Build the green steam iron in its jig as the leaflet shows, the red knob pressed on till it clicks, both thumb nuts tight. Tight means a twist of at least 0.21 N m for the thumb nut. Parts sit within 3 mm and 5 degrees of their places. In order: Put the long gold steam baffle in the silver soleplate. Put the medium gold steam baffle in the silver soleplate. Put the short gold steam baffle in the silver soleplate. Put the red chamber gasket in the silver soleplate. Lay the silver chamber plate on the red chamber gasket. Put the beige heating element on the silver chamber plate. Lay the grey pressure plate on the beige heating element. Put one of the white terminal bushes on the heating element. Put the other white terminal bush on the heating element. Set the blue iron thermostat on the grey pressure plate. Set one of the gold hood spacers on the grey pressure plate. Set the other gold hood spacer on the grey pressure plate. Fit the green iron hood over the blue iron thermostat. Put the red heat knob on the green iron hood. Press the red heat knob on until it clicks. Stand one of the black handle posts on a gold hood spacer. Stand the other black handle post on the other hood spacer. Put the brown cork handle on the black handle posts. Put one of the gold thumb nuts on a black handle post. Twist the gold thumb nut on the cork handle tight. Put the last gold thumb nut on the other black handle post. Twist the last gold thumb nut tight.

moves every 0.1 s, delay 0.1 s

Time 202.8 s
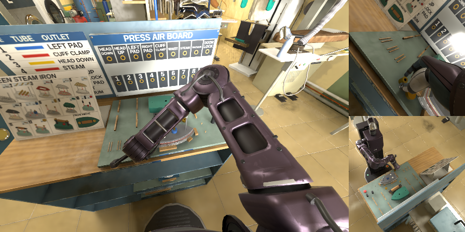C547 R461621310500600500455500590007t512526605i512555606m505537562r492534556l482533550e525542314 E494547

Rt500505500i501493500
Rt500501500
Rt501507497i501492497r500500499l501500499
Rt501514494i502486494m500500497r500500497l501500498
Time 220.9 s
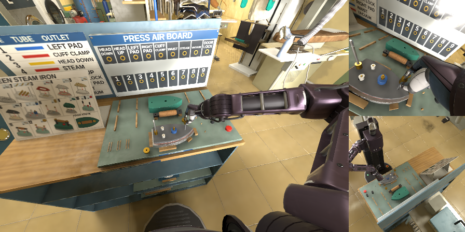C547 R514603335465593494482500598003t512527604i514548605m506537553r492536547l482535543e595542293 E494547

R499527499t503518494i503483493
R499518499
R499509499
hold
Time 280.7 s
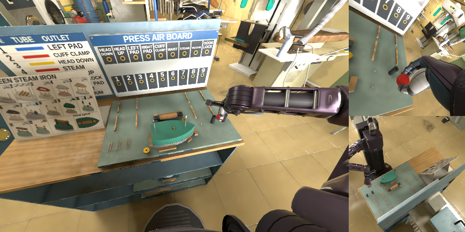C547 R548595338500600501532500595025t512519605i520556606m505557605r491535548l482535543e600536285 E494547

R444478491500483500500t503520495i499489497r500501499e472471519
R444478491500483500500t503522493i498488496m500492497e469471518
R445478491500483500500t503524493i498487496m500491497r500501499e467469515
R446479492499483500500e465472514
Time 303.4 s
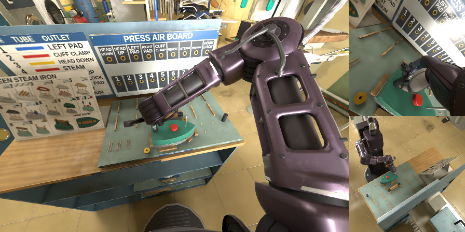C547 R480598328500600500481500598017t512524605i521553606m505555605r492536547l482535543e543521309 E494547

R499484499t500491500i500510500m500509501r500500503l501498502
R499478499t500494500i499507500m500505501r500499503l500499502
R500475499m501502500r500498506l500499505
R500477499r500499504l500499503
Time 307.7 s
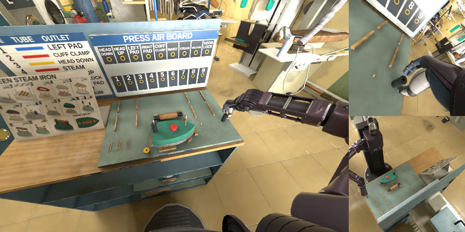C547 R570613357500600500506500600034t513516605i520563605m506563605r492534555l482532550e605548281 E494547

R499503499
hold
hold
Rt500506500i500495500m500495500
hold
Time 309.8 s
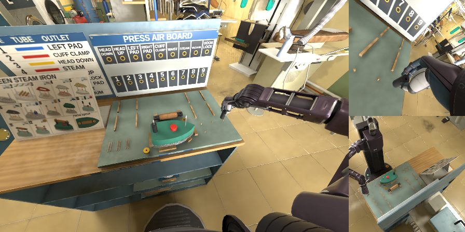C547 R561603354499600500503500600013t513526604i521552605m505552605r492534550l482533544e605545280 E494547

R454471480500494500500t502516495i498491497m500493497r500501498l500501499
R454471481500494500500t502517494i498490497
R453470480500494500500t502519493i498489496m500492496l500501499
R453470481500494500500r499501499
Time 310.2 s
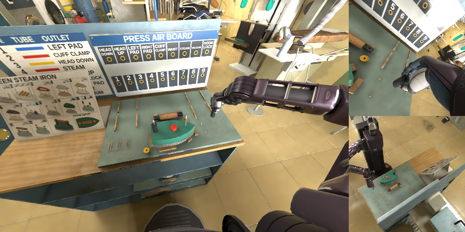C547 R544592346500600501495499600013t513526604i521552605m505552605r492535548l482534543e601539284 E494547

R453470481500494500500
R453471481499494500500l500501500e477475516
R454471481499494500500e475472514
R456472481500495500500e473466510
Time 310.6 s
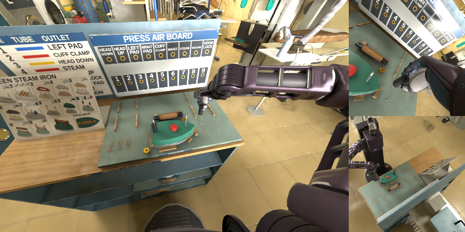C547 R526580339500600500487500599013t512526604i521552605m505552605r491535547l482535543e592529291 E494547

R461475483500495500500e474469508
R473487488
R484498493t503516495i498490497m500493497r500501499
R494503497500499500500t503514496i498491497m500494498
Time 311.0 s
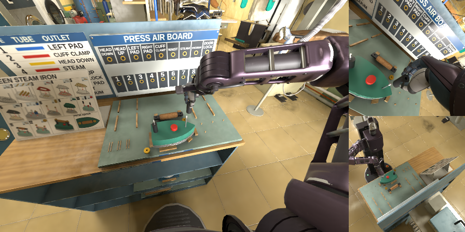C547 R515575335500600500482500598013t512526604i521552605m505552605r491536547l482535543e585521294 E494547

Rt503513496
hold
hold
hold
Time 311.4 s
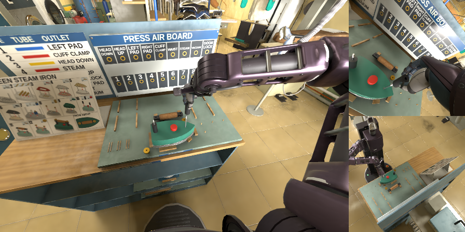C547 R514575334500600500482500598013t513526604i521552605m505552605r491536547l482535543e584521294 E494547

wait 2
R499503499
R498506499
R497508499
R497507499
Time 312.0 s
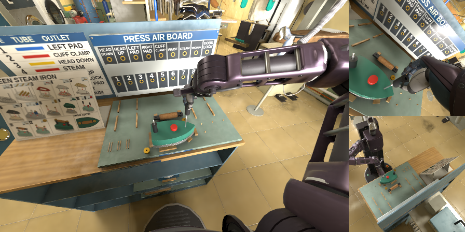C547 R514577334500600500482500598013t513526604i521552605m505552605r491536547l482535543e584522295 E494547

R498504499
hold
R499500499
hold
hold
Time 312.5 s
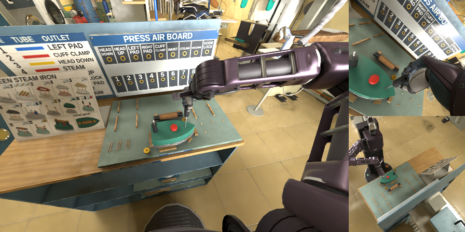C547 R514578334500600500482500598013t513526604i521552605m505552605r491536547l482535543e584523295 E494547

R499502499
R499505499
R499507499
R499507499
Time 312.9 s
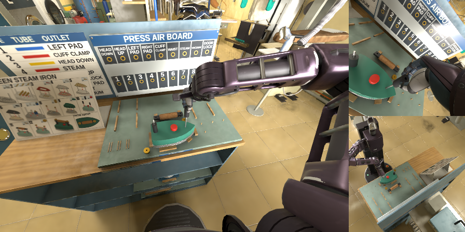C547 R514580334500600500482500598013t513526604i521552605m505552605r491536547l482535543e584524296 E494547

hold
Rt501513496
hold
hold
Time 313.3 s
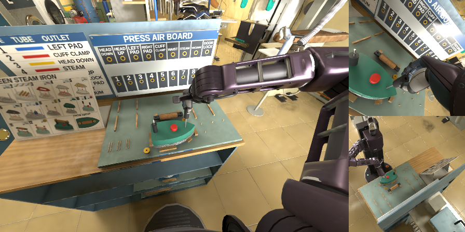C547 R514581334500600500482500598013t513526604i521552605m505552605r491536547l482535543e584524296 E494547

hold
R499513500
R499526500
R499536499
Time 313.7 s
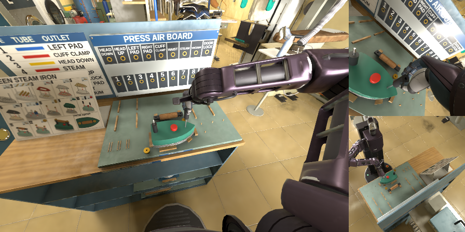C547 R514586334500600500482500598013t513526604i521552605m505552605r491536547l482535543e584527298 E494547

R499536499e497518509
R499529499e497514507
R498519499
hold
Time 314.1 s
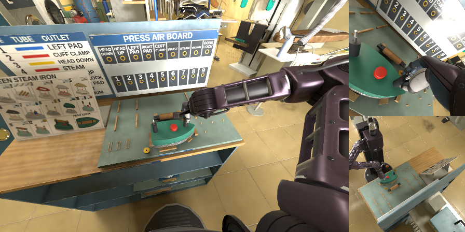C547 R514597334500600500482500598013t512526604i521552605m505552605r491536547l482535543e582532300 E494547

R499503499
R499500499
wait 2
Rt501507498i499495499m500497499
R499500499t500501500i500499500m500499500
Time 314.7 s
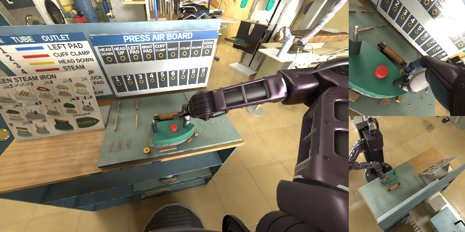C547 R514598334500600500482500598014t512525604i521552605m505552605r491536547l482535543e582533301 E494547

Rt500498500i500502500m500502500
Rt500496500i500504500m500504500
Rt500492500i500510500m500509500r500500501l500500501
Rt501493500i499509500m500509500r500497503l501498504
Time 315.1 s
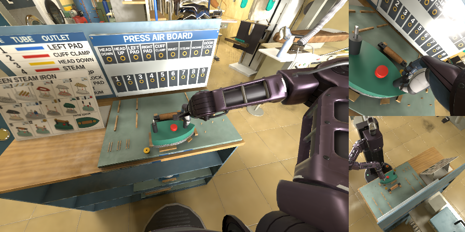C547 R514598334500600500482500598024t512520605i521557606m505557605r491536547l481535543e582533301 E494547

R499500500t501496500i499505500m500505500r500499504l500499503
Rm500501500r500499503l500498504
Rr500500505l500499503
hold
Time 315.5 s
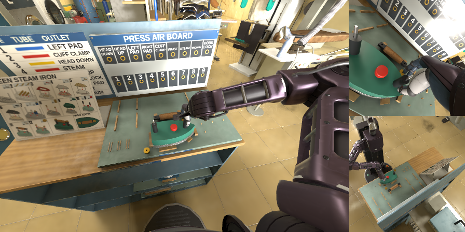C547 R514598334500600500482500598033t513516605i520562606m505562605r491534552l482533548e582533301 E494547

Rt500501500r500500503
R499499499l501500501
R499494499r500500501
R499487499
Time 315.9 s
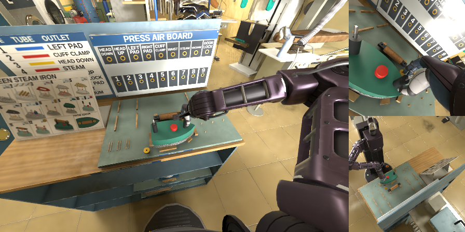C547 R514598334500600500482500598032t513517605i520562606m505562605r491534555l482533549e582533301 E494547

R499480499l500500501
R499476499
R499476499
R499479499
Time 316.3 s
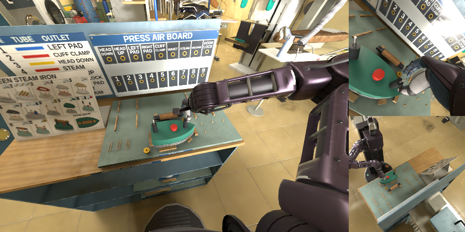C547 R514589334500600500482500598032t513517605i520562606m505562605r491534555l482533550e583529298 E494547

R499485499
hold
hold
hold
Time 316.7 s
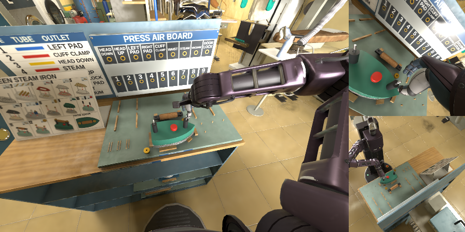C547 R514586334500600500482500598032t513517605i520562606m505562605r491534555l482533550e584527297 E494547

R494496506t500494500i500505500m500505500
R488495514t500493500i500507500m500507500
R479505525500501500500e477500515
R473520534e468507522
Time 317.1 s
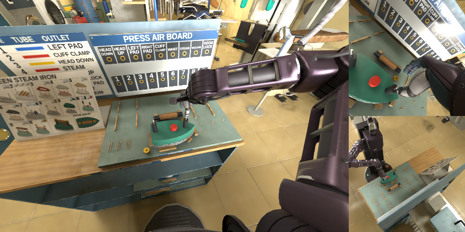C547 R510585340500600500482500598044t513511605i520568606m505568605r491534555l482533550e579526301 E494547

R469529540500501500500
R469531540
R470532539501501500500
R472533536
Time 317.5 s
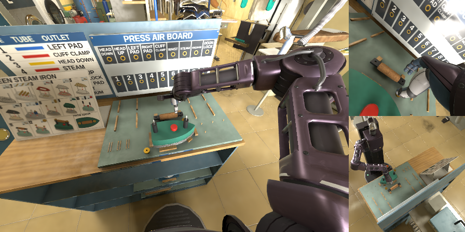C547 R499597355500600499483501599046t513510605i520569606m505569605r491534555l482533550e564533310 E494547

R478538527501501500500
R485540518
R492534508
R497523502
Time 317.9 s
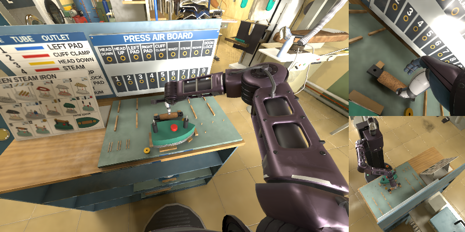C547 R493611363500600499484501599046t513510605i520569606m505569605r491534555l482533550e555543314 E494547

R499511499
hold
hold
hold
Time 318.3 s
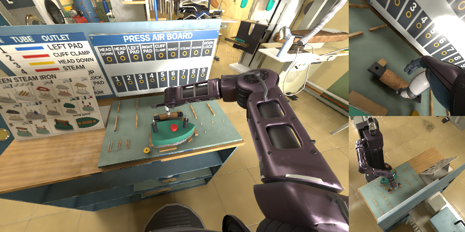C547 R492614364500600500484500599046t513510605i520569606m505569605r491534555l482533550e554545315 E494547

hold
R500506497500497500500
R500512495500493500500
R500515495
R500512497
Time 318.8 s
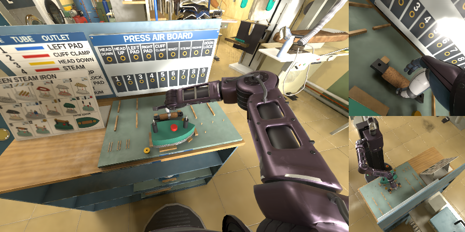C547 R493618363500600500478500598046t513510605i520569606m505569605r491534555l482533550e555547315 E494547

R499508498
hold
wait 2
Rt500506500i500495500m500495500
hold
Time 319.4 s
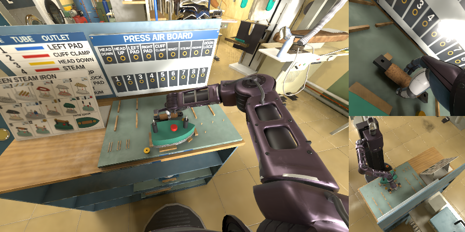C547 R493620362500600500478500598045t513511605i520569606m505569605r491534555l482533550e555549315 E494547

Ri500495500m500495500
Rt500504500i500494500m500495500
Rt500504500i500494500m500495500
Rt500499500i500494500m500495500
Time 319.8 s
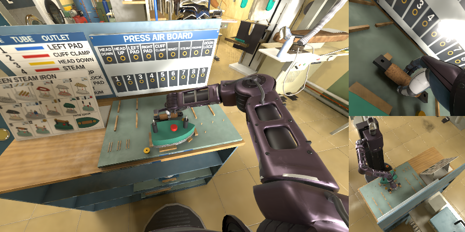C547 R493620362500600500478500598032t513516605i520561606m505561605r491534555l482533550e555549315 E494547

Ri500498500m500495500
Rt500506499i500496499m500499499
Rt501517496i499494498m500497498r500500498l500500498
Rt502525493i499490497m500493497l501500498
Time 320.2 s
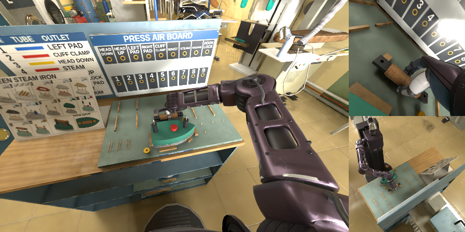C547 R493620362500600500478500598029t513516605i520558606m505559605r491534555l482533550e555549315 E494547

R499497499t502524493i499489497m500491497r500500497l501500498
R499493499t502522494i499487497m500490497l501500498
R499484498r500500498
R500474496r500500498l500500498
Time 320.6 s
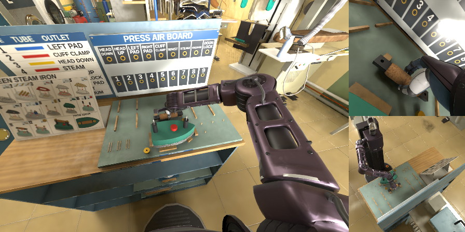C547 R493619362500600500478500598027t512519604i521558606m506559605r492534552l482533547e556547314 E494547

R501465487r500500498l500500498e508474495
R503457475
R504453465500501500500t503522493r500500498l500501498
R505453460500502500500
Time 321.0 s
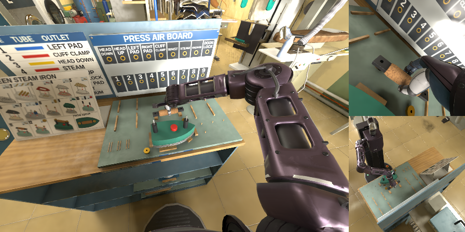C547 R494605356500600500478500598027t512519604i521558606m506559605r492534550l482533545e561536311 E494547

R504453459
R504454459499502500500r500501498l500501499
R504460462
R503473466e507475486
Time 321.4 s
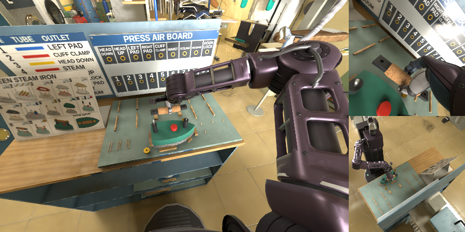C547 R496587341499600501481499598027t513519604i521558606m506559605r492534548l482534543e566525306 E494547

R502489476499501499500e501480490
R500502487e497488495
R499508496e497496499
R499506499t504522494m499490496r500501499e498499500
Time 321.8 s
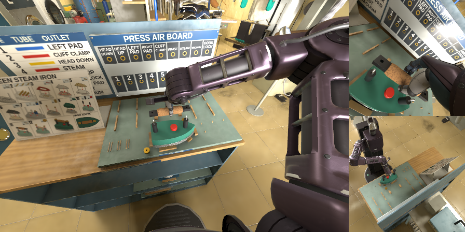C547 R497583334500600500482500598027t513519604i521558606m506559605r492535547l482535543e566519304 E494547

hold
hold
hold
hold
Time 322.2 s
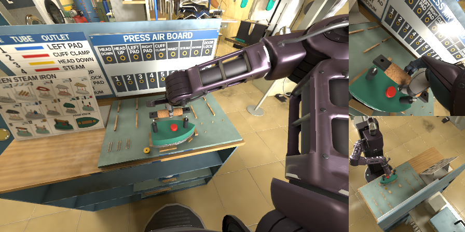C547 R497584333500600500482500598027t514519604i521558606m505558604r492536547l482535543e566519303 E494547

hold
hold
R500505495500499501500
R501509491500499502500
R501508492
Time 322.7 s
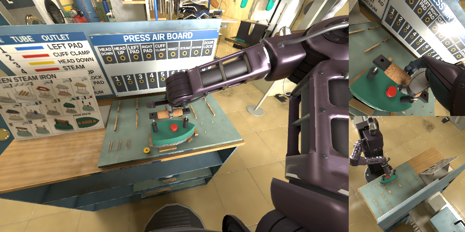C547 R497586332499600500481500598027t514519604i521558606m505558604r492536547l482535543e567520304 E494547

hold
hold
R498500499
hold
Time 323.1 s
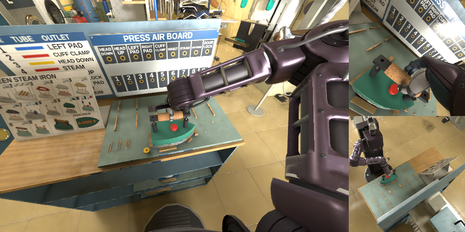C547 R497587331498600499481500598027t514519604i521558606m505558604r492536547l482535543e567521304 E494547

hold
Rt501522493i498487496m499491497
hold
hold
R499502499
